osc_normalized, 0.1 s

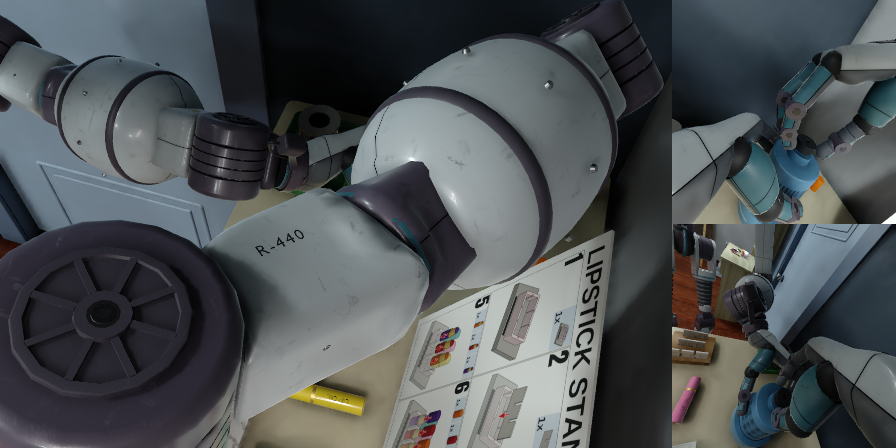R 748 -5 167, 0 2 -100, -54 84 1, 35, tips 21 30 153, 34 86 155, 9 86 155. L 746 0 90, 69 -50 -52, -60 -80 -1, 73, tips 22 -10 153, 34 -103 155, 9 -104 154. Base. Camera 565 -497 785, 8 57 -82, 99 -13 0

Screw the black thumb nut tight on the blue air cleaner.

[0.000, 0.003, -0.004, 0.009, 0.004, 0.326, 0.41, 0.000, 0.000, 0.000, 0.000, 0.000, 0.000, 0.000, 0.000, 0.000, 0.000, 0.000, 0.000, 0.000, 0.000, 0.000, 0.02, 0.000, 0.000, 0.000, 0.000, 0.000, 0.000, 0.000, 0.000, 0.000, 0.000, 0.000, 0.000]
